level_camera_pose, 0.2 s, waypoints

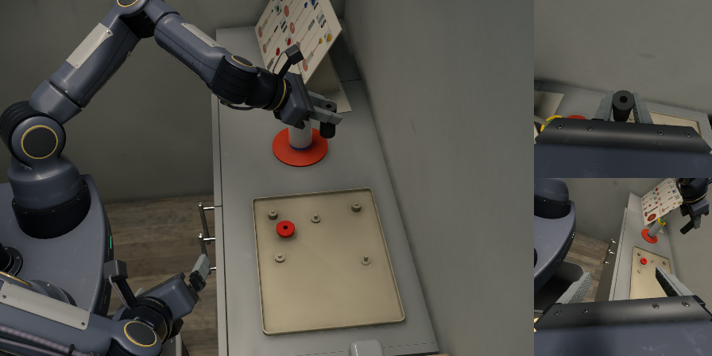R -185 803 486, 7 57 82, 87 -43 23, 110. L 94 805 864, 82 54 18, 21 0 -98, 31. Base. Camera 1074, -3 76 65, 100 4 0
R454701371507557582587457523110 L523701466582554518521500402031 B500500500

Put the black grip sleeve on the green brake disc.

R454701371507557582587456523110 L519695477581555523528500404017
